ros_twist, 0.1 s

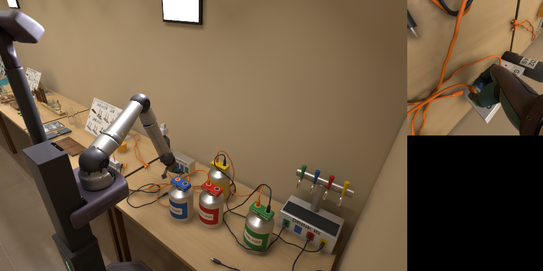R 593 27 834, 67 -39 -63, 3 87 -50, 2, tips 14 35 124, 16 59 125, 7 45 63, -10 42 56, -22 42 51. Base. Camera -298 -850 1809, 69 54 -49, 63 -78 1

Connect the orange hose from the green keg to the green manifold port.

twist: {linear: {x: 0.023, y: -0.003, z: -0.001}, angular: {x: -0.01, y: 0.04, z: -0.09}}
gripper: {position: 0.000}
thumb: {thumb_x: 0.000, thumb_y: 0.000, thumb_z: 0.000}
index: {index_x: 0.000, index_y: 0.000, index_z: 0.000}
middle: {middle_x: 0.000, middle_y: 0.000, middle_z: 0.000}
ring: {ring_x: 0.000, ring_y: 0.000, ring_z: 0.000}
little: {little_x: 0.000, little_y: 0.000, little_z: 0.000}
cmd_vel: {linear: {x: 0.000, y: 0.000}, angular: {z: 0.00}}
